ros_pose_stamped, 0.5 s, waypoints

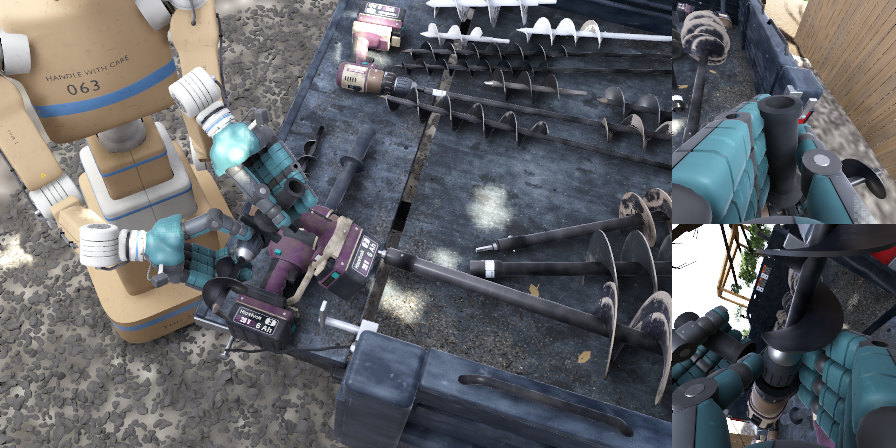R 636 104 311, 40 91 -13, 32 -27 -91, 41, tips 0 -37 179, 43 31 184, 14 31 184, -14 31 184, -43 31 184. L 641 200 411, 87 26 -43, 42 -84 34, 21, tips 0 23 194, 43 -24 197, 14 -24 197, -14 -24 197, -43 -24 197. Camera 1325 -66 1581, -44 25 -86, 45 89 2
right_pose: {position: {x: 0.6364, y: 0.1042, z: 0.3110}, orientation: {x: -0.751, y: 0.002, z: -0.263, w: 0.606}}
right_gripper: {position: 0.0415}
right_thumb: {thumb_x: 0.0000, thumb_y: -0.0366, thumb_z: 0.1793}
right_index: {index_x: 0.0427, index_y: 0.0307, index_z: 0.1838}
right_middle: {middle_x: 0.0142, middle_y: 0.0308, middle_z: 0.1838}
right_ring: {ring_x: -0.0142, ring_y: 0.0307, ring_z: 0.1837}
right_little: {little_x: -0.0427, little_y: 0.0307, little_z: 0.1837}
left_pose: {position: {x: 0.6412, y: 0.1997, z: 0.4108}, orientation: {x: 0.796, y: 0.281, z: 0.535, w: 0.025}}
left_gripper: {position: 0.0211}
left_thumb: {thumb_x: 0.0000, thumb_y: 0.0233, thumb_z: 0.1939}
left_index: {index_x: 0.0427, index_y: -0.0236, index_z: 0.1968}
left_middle: {middle_x: 0.0142, middle_y: -0.0237, middle_z: 0.1968}
left_ring: {ring_x: -0.0142, ring_y: -0.0236, ring_z: 0.1968}
left_little: {little_x: -0.0427, little_y: -0.0235, little_z: 0.1968}

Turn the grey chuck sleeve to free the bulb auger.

right_pose: {position: {x: 0.6364, y: 0.1036, z: 0.3108}, orientation: {x: -0.754, y: 0.000, z: -0.264, w: 0.602}}
right_gripper: {position: 0.0467}
right_thumb: {thumb_x: 0.0000, thumb_y: -0.0397, thumb_z: 0.1796}
right_index: {index_x: 0.0427, index_y: 0.0336, index_z: 0.1838}
right_middle: {middle_x: 0.0142, middle_y: 0.0336, middle_z: 0.1838}
right_ring: {ring_x: -0.0142, ring_y: 0.0336, ring_z: 0.1838}
right_little: {little_x: -0.0427, little_y: 0.0336, little_z: 0.1838}
left_pose: {position: {x: 0.6409, y: 0.1992, z: 0.4204}, orientation: {x: 0.792, y: 0.275, z: 0.545, w: 0.013}}
left_gripper: {position: 0.0061}
left_thumb: {thumb_x: 0.0010, thumb_y: -0.0682, thumb_z: 0.1369}
left_index: {index_x: 0.0417, index_y: 0.0354, index_z: 0.1728}
left_middle: {middle_x: 0.0132, middle_y: 0.0351, middle_z: 0.1728}
left_ring: {ring_x: -0.0132, ring_y: 0.0347, ring_z: 0.1729}
left_little: {little_x: -0.0417, little_y: 0.0345, little_z: 0.1738}
